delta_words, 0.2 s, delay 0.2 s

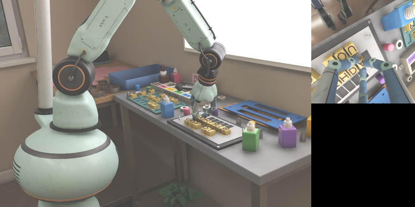R 117 433 1143, -20 92 35, 53 -20 83, 16, tips 0 -20 146, 7 4 142, -18 10 147. Base. Camera 471, -3 31 95, 100 9 0

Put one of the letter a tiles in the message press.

R right 1 down 1 near 2 tipaway 2 tipleft 1 close 16t500509497i500500499m508489495 B500500500
